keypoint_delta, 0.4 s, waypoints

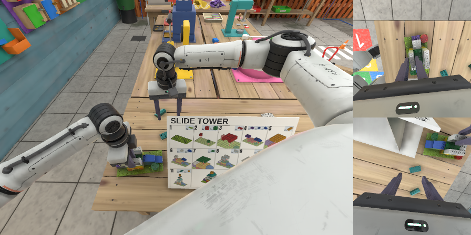R -33 462 396, 0 100 0, -99 0 -12, 70. L -171 526 221, 0 100 1, -13 -1 99, 21. Base. Head -29 50. Camera 611, 0 77 64, 100 0 0

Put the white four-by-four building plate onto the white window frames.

R522506505494500488506500511 L499482500500501503501501494 B500500500
